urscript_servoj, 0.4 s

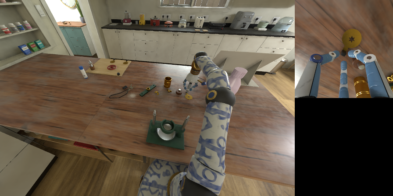R joints 16 53 35 45 -26 88 -97, 666 -31 40, 0 1 -100, -25 97 1, 26, tips 0 -21 147, 18 10 147, -18 10 147. Torso joints 420. Base. Head 11 46. Camera 20 166 556, 69 13 -72, 19 -98 0
servoj([0.2842, 0.9226, 0.6094, 0.7808, -0.4612, 1.5330, -1.6888])
rq_move(208)
set_thumb([0.000, -0.021, 0.147])
set_index([0.018, 0.010, 0.147])
set_middle([-0.018, 0.010, 0.147])
set_torso([0.420])
set_base([0.000, 0.000, 0.0000])
set_head([0.1923, 0.7980])

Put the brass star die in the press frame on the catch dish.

servoj([0.2998, 0.9238, 0.6053, 0.8456, -0.4607, 1.4709, -1.6777])
rq_move(229)
set_thumb([0.000, -0.015, 0.147])
set_index([0.013, 0.007, 0.147])
set_middle([-0.013, 0.007, 0.147])
